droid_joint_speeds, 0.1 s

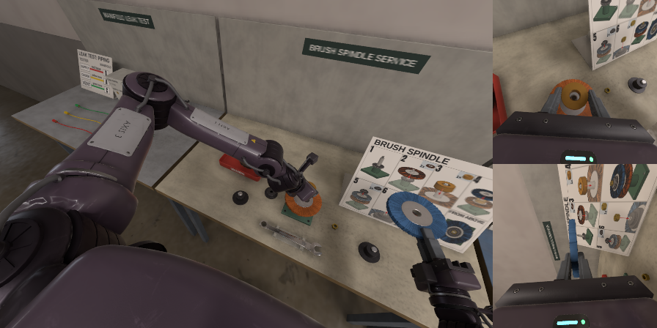R joints 51 82 -117 118 65 -3 -30, 476 -299 226, 97 26 0, 0 0 -100, 12. L joints 92 31 -118 107 -26 -31 -61, 541 -3 156, 57 -37 -74, -55 -84 0, 51. Torso joints 860. Base. Camera 125 32 706, 57 29 -76, 45 -89 0

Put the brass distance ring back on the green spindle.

[0.00, 0.00, 0.00, 0.00, 0.00, 0.00, 0.00, 1.00, -0.07, -0.01, -0.05, -0.04, 0.10, -0.02, -0.07, 0.65, 0.000, 0.000, 0.000, 0.00]
